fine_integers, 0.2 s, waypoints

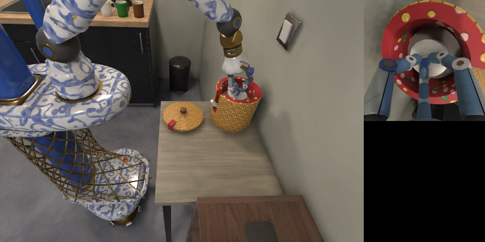R 660 17 160, 35 -9 -93, -92 17 -36, 15, tips 0 -14 146, 15 7 146, -14 7 146. Base. Camera 412 -557 591, 4 68 -73, 100 -2 4
66006,1729,16038,-18497,22234,-4374,1504,0,-1442,14649,1528,738,14591,-1356,679,14615,0,0,0

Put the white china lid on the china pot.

65992,1740,15978,-18559,22284,-4401,1905,0,-1665,14644,1708,852,14593,-1588,795,14617,-17,0,0
